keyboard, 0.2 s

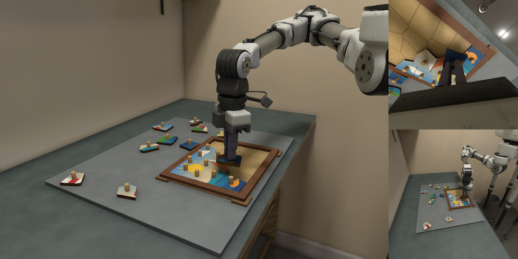R 87 307 649, -1 100 0, 31 1 -95, 10. Base. Camera 390, -1 35 94, 100 1 0

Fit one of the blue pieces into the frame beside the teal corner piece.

> d14 f2 s6 e8 x10
